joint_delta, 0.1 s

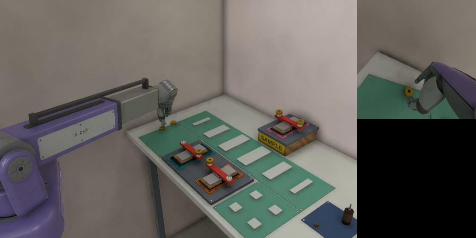R joints -36 81 180 32 -60 -61, 573 492 44, -1 -1 -100, 8 100 -1, 20, tips 15 21 122, 15 74 123, 6 36 87, -8 31 78, -18 32 70. Torso joints 703. Base. Camera 274 -715 766, 26 83 -50, 94 -34 -7

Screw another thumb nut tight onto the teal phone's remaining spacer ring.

R500486502507513483499t500500500i500500500m500500500r500500499l500500500
